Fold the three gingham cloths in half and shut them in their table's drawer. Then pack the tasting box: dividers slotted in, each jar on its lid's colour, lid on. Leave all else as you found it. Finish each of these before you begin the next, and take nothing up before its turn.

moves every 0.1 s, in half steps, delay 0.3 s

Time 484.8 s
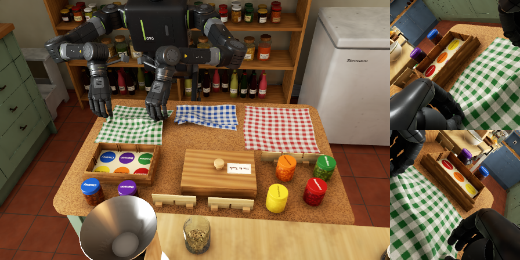C541 R411673472500600498514498401018t514531624i521563626m504563626r487563622l472565609e348643546 L456672462500600499539501592000t516451619i522447625m504448624r487452622l472450609e532644525

R502502504t500492500i500508500m500508500r500508500l500509500
R502504504
R501506503t500495500
R501506503
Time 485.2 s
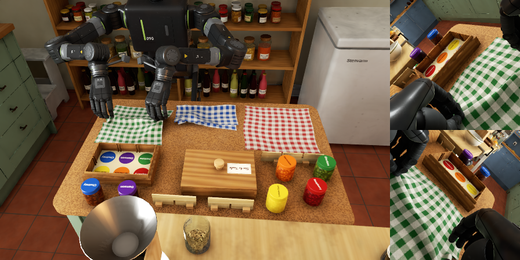C541 R412674472500600498514498401028t515526625i521568626m504568625r487569622l472571610e348643547 L456672462500600499539501592000t516451619i522447625m504448624r487452622l472450609e532644525

R501506503
R501508503
R499510502
R499510502
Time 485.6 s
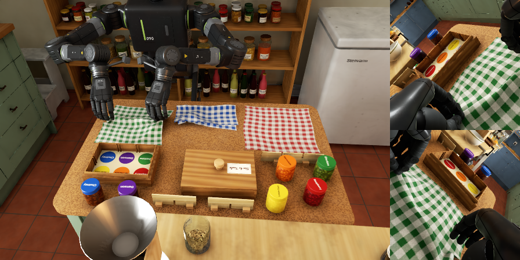C541 R412675472500600498514498401040t515520625i521574626m504574626r487575622l472577609e348644547 L456672462500600499539501592000t516451619i522447625m504448624r487452622l472450609e532644525

R499510502
R502508501
R502506501
R502504501
